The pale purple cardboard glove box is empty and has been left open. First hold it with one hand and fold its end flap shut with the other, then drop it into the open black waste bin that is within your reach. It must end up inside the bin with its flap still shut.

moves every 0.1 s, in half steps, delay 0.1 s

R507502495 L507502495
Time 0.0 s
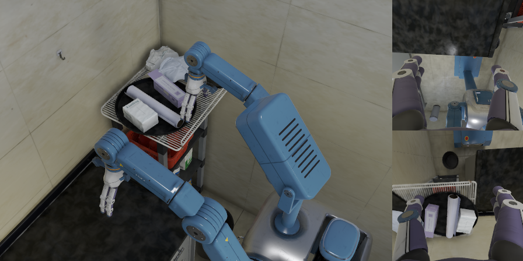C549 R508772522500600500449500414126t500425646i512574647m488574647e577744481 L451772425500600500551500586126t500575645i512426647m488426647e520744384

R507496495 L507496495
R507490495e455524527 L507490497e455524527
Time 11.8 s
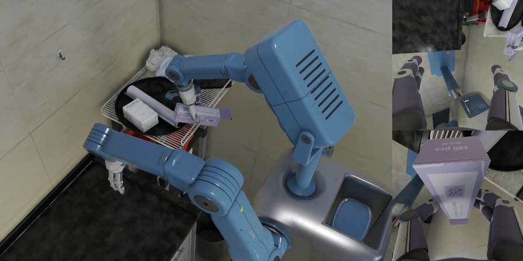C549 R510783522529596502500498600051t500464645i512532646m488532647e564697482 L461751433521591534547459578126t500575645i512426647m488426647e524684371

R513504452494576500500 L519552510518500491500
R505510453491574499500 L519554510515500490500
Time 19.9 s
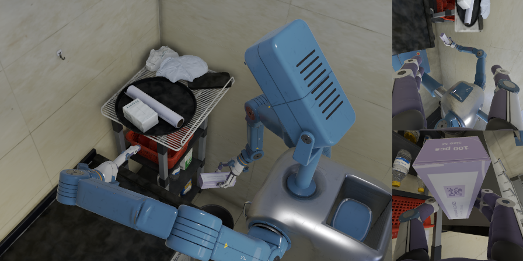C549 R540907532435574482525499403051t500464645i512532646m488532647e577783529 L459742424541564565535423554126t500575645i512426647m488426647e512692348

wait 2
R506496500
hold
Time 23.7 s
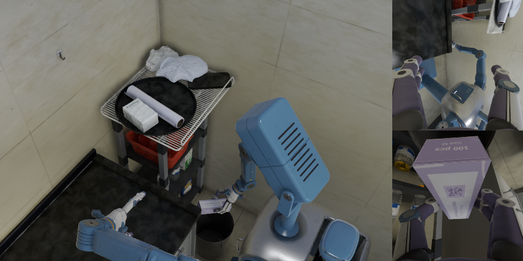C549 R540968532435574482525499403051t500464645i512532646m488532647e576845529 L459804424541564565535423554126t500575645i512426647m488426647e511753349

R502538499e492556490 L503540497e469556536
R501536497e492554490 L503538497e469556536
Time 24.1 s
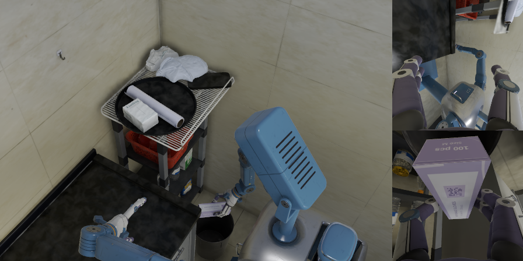C549 R540977532435574482525499403051t500464645i512532646m488532647e576854529 L459813424541564565535423554126t500575645i512426647m488426647e511761349

R502540499e492556490 L503540497e469554536
R502540499e492556490 L503540497e471556535
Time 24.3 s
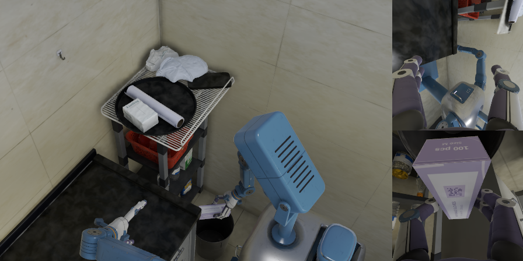C549 R540982532435574482525499403051t500464645i512532646m488532647e576858529 L459817424541564565535423554126t500575645i512426647m488426647e511766349

R501536497e493552492 L503536497e471556535
R504528499t500508499i500492499m500491498e494542496 L503530497e473554536
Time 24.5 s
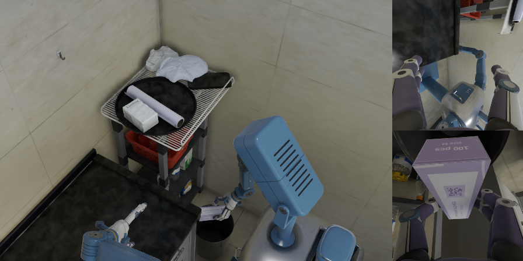C549 R540986532435574482525499403051t500464645i512532646m488532647e576863529 L459822424541564565535423554126t500575645i512426647m488426647e511770349

R503520497e494536496 L504522499e473546536
R502512499e493528494 L506514498e473534534
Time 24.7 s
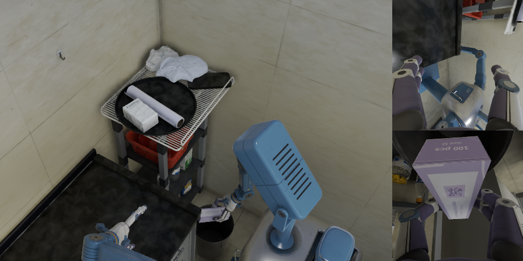C549 R540989532435574482525499403051t500464645i512532646m488532647e576866529 L459825424541564565535423554126t500575645i512426647m488426647e511774349

R502504499
hold
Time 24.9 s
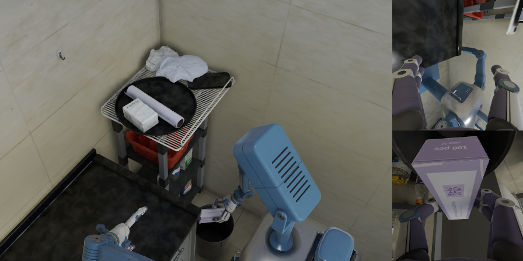C549 R540991532435574482525499403051t500464645i512532647m488532646e576867530 L459827424541564565535423554126t500575645i512426647m488426647e511777349

L503500497
hold
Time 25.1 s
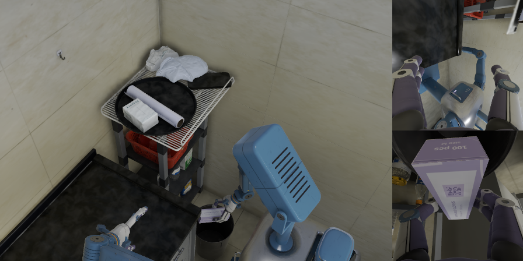C549 R541991532435574482525499403051t500463645i512531647m488531646e576867530 L459827424541564565535423554126t500575645i512426647m488426647e511777349

hold
R504510499
R504524499
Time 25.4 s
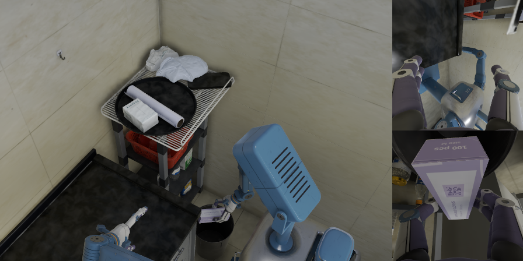C549 R540991532435574482525499403051t500463645i512531647m488531646e576868529 L459827424541564565535423554126t500575645i512426647m488426647e511777349

R506542498501502502500
R506556500503502501500
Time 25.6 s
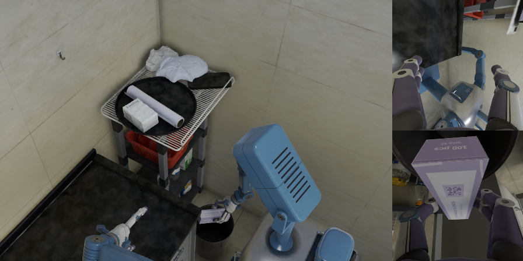C549 R541994532435574482525499403051t500463645i512531647m488531646e576870528 L459827424541564565535423554126t500575645i512426647m488426647e511777349

R506562500
R504558499
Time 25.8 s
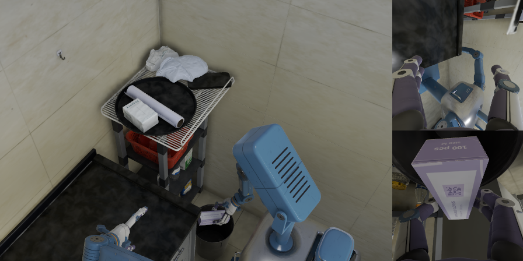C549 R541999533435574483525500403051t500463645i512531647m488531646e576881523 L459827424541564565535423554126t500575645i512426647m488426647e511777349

R501542497
R503526497
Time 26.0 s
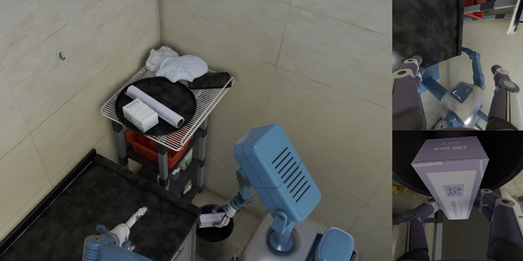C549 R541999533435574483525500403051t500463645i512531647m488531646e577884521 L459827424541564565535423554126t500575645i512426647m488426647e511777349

R503510497
R504502499
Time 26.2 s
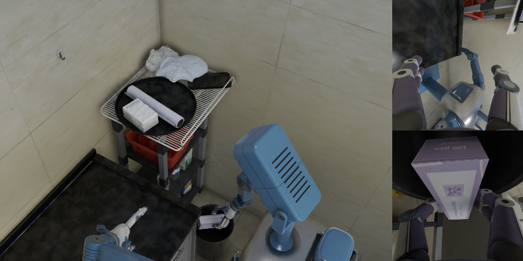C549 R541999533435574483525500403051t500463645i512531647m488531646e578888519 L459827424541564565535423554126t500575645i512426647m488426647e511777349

hold
hold
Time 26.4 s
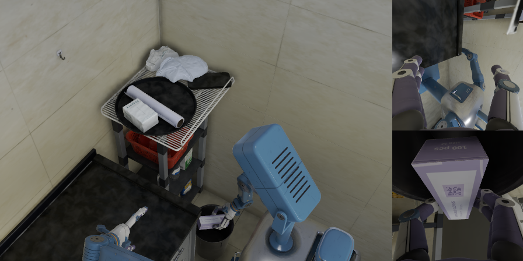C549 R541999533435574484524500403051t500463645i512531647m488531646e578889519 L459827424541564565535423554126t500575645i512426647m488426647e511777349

Rt500507499i500495499m500495499
Rt500502500i500498500m500498500
Rt500499500i500501500m500501500
Rt500497500i500503500m500503500
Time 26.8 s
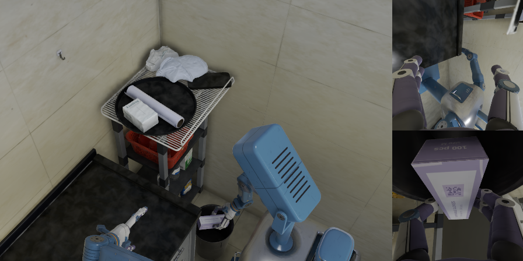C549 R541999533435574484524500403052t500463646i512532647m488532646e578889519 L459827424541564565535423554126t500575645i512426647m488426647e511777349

Rt500495500i500505500m500505500
Rt500483500i500519500m500519500
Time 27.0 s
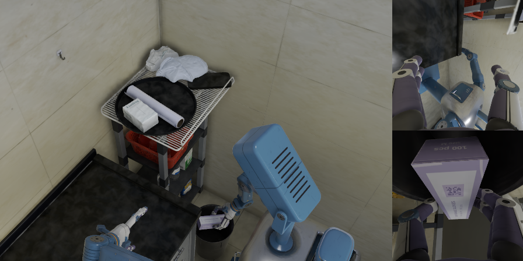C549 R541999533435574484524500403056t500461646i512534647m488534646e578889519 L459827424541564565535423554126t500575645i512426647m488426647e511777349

Rt500483500i500520500m500520500
Rt500488500
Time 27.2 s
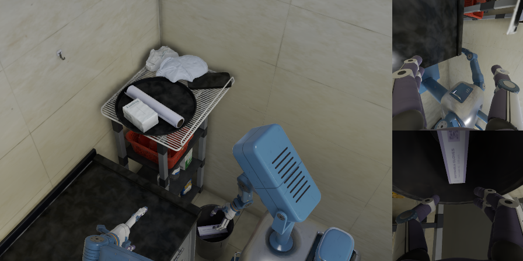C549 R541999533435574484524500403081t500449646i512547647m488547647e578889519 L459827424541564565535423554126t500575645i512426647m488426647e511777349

Rt500496499
hold
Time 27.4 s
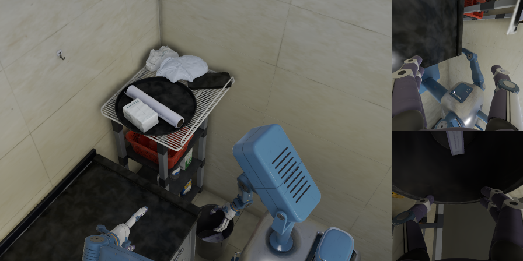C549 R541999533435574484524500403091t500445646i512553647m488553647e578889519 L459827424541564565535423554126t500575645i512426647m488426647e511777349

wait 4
R501494497
R501486497
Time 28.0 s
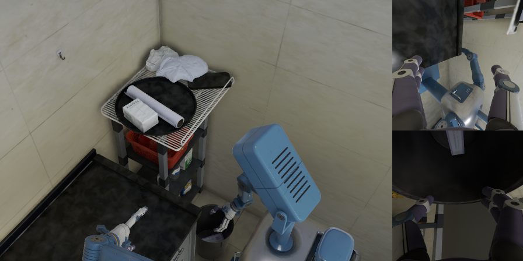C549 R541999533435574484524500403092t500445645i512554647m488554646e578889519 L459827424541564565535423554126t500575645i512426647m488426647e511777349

R501474497
R502454499
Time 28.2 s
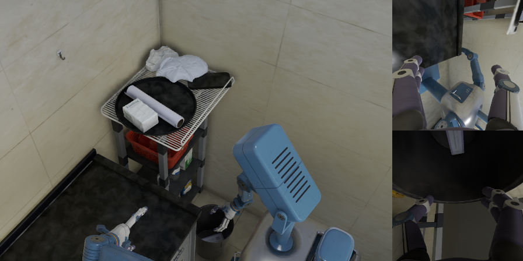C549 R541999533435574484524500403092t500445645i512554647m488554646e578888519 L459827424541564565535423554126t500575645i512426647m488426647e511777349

R502434499
R502416499
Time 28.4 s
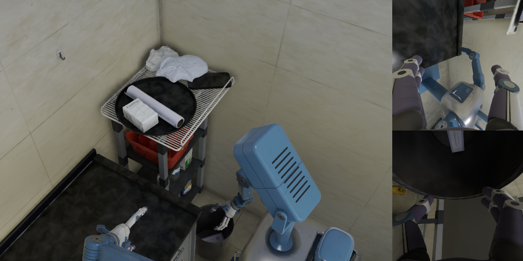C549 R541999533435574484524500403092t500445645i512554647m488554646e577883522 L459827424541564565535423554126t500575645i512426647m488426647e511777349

R501404497
R501408497
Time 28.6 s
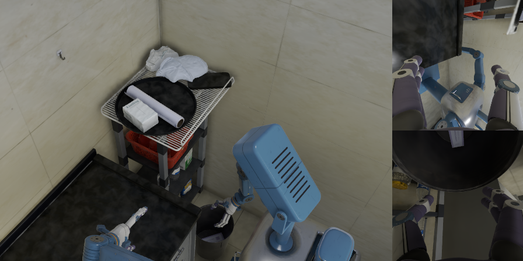C549 R541993533435574484524501403092t500445645i512554647m488554646e576869529 L459827424541564565535423554126t500575645i512426647m488426647e511777349

R501418497
R502442499
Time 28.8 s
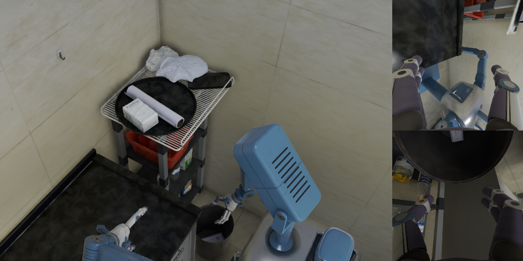C549 R541986533435574484524501403092t500445645i512554647m488554646e578864531 L459827424541564565535423554126t500575645i512426647m488426647e511777349

R502462499
R502480499
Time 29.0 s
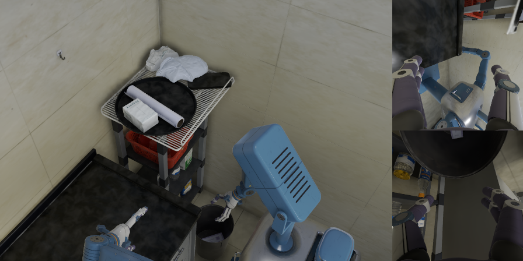C549 R541981533435574484524500403092t500445645i512554647m488554646e580857534 L459827424541564565535423554126t500575645i512426647m488426647e511777349

hold
hold
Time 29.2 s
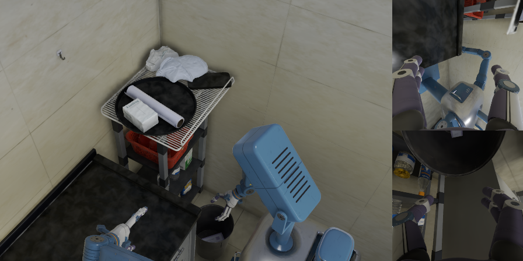C549 R541979533435574484524500403092t500445645i512554647m488554646e581855535 L459827424541564565535423554126t500575645i512426647m488426647e511777349

R504498499
hold
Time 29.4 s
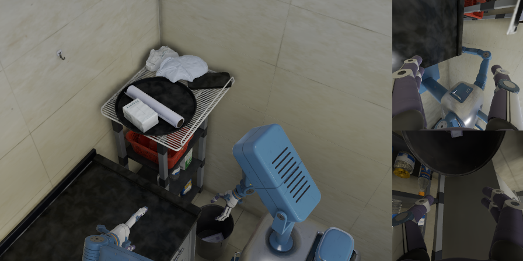C549 R541979533435574484524500403092t500445645i512554647m488554646e582855535 L459827424541564565535423554126t500575645i512426647m488426647e511777349

hold
hold
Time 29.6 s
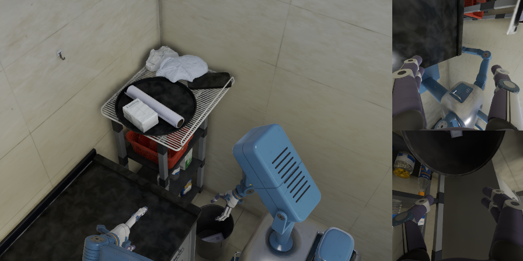C549 R541979533435574484524500403092t500445645i512554647m488554646e582855535 L459827424541564565535423554126t500575645i512426647m488426647e511777349

hold
hold
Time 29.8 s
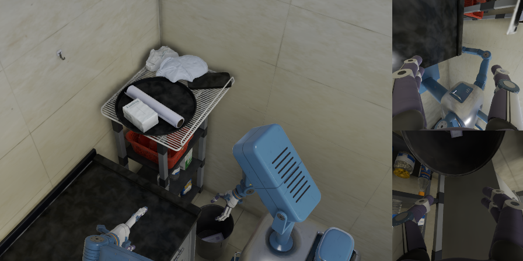C549 R541979533435574484524500403092t500445645i512554647m488554646e582855535 L459827424541564565535423554126t500575645i512426647m488426647e511777349

hold
hold
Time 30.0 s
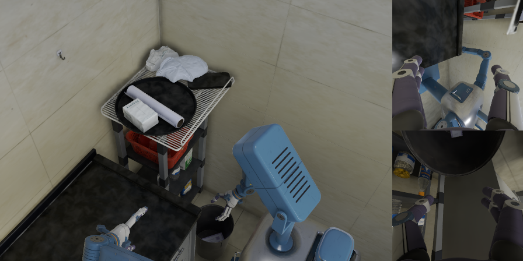C549 R541979533435574484524500403092t500445645i512554647m488554646e582855535 L459827424541564565535423554126t500575645i512426647m488426647e511777349

done
